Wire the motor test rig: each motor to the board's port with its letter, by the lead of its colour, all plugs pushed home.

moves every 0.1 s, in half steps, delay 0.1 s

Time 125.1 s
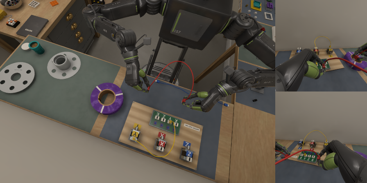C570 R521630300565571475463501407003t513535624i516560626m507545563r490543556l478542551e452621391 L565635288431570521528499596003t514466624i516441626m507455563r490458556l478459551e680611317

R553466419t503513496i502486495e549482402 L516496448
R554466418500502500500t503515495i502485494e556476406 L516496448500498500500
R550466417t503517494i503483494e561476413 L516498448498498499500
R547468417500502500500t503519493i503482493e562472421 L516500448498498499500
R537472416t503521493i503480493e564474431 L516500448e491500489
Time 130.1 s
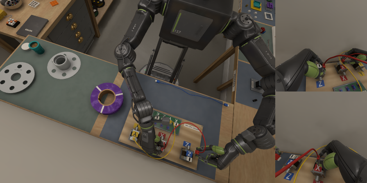C570 R538657237564571472460499408003t515534625i516559626m507545563r490543556l478542551e493630347 L576646235432571518525499597003t514466625i516441626m507455563r490458556l478459551e665617308

Rt502519494i503482494
Rt502521493i503481493
R500508503t502522493i503480492
R500510500
R501514498
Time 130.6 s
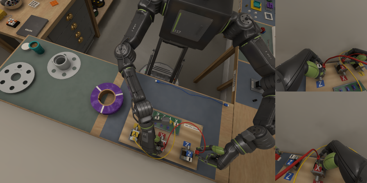C570 R538657237564571472460499408003t515534625i516558626m507545563r490543556l478542551e493630347 L576646234432571518525499597003t514466625i516441626m507455563r490458556l478459551e664617308

R503514505
R504516508
R503518505
R503520503
hold
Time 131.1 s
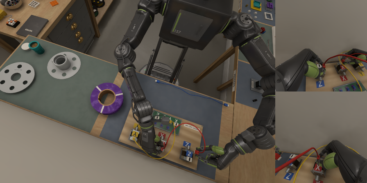C570 R538657238564571471460499408002t515534625i516558626m507545563r490543556l478542551e493631347 L576646234433572518525499597003t514466625i516441626m507455563r490458556l478459551e664617308

hold
hold
hold
hold
hold
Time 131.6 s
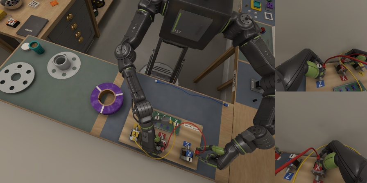C570 R538658237564571471460499408002t515534625i516558626m507545563r490543556l478542551e493631347 L576646234432571518525499597003t514466625i516441626m507455563r490458556l478459551e664617308

R500506503t502521492
R497498503t501515495i502486495m500500502r500499502l500499501e497490497
R499496502t501504498i501497498m500500505r500498506l501498505 Le502494501
R500494503499500502500t500496499i499505499m500498508r501497507l501497506
R500488503497498500500t500496500i499506500m499499508r500499507l501498506
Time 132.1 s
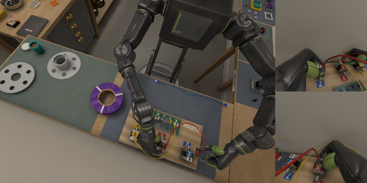C570 R538658237564572472460500408004t515533625i516559625m507544566r490541560l478540554e492629346 L576647234432571518525499597003t514466625i516441626m507455563r490458556l478459551e665616308

R500480503496496499500t501496500i499506500
R502476501493494499500i500503500r500500502
R503480503493494499500t500499500i500501500m500500502r500500502l500500501
R502488504i500499500r500500501l500500501
R500494503
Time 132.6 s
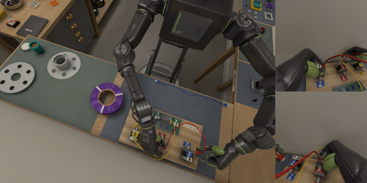C570 R539653237565570472464496407011t515529624i515565625m506543574r490540566l479539559e492629347 L576646234432571518525499597003t514466625i516441626m507455563r490458556l478459551e665616308

Rt500501500
hold
Rt500506500i500496500
hold
R500498503t500505500i500496500
Rt500505500i500496500
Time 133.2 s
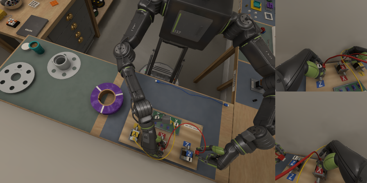C570 R539653237565570472464496407004t515533625i515561625m506543574r490540566l478539559e492629347 L576646234432571518525499597003t514466625i516441626m507455563r490458556l478459551e665616308

Rt500505500i501496500
Rt500505500i501495500
Rt500506499i501495500
Rt500506500i500495500
Rt500507499i501495499
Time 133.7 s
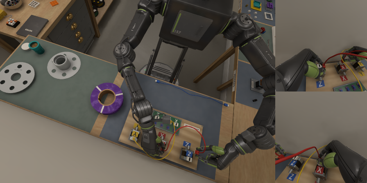C570 R539653237565570472464496407000t515539625i516556626m506543574r490540566l478539559e492629346 L576646234432571518525499597003t514466625i516441626m507455563r490458556l478459551e665616308

Rt500507499i501494498 Lt501488496i501510497
Rt500503499i500496499
Rt500508497i501491497m500500499r500500499
Rt501513495i502486495m500500497r500500497l501500497
Rt501514495
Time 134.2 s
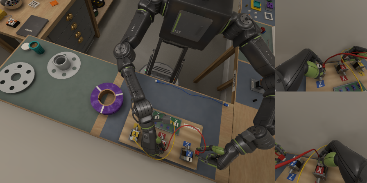C570 R539653237565570472464496407000t515540626i516555626m506543574r490540566l478539559e492629346 L576646234432571518525499597002t514465624i516440627m507455563r490458556l478459551e665616308

Rt500509497i501492497m500500497r500500497
Rt501511496i502490497m500500497r500500497l501501497
Rt500509497i501492498m500500497
Rm500500497r500500497l500500498
R500502503t500512496i501491497m500500497l500501498
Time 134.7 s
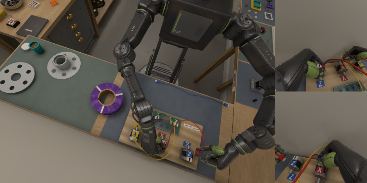C570 R539653237565570472464496407000t515539625i517553626m506544569r490540561l479540555e492629346 L576646234432571518525499597002t514465624i516440627m507455563r490458556l478459551e665616308

R499508502t501515495i502490496m500500497r500501498
R499514504t501516495i502488496m500500497r500501498l500501498
R499514504t501518494i502487495
Rt501519494i502485494m500501498r500501498l500501499
Rt502519493i503485494l500501499
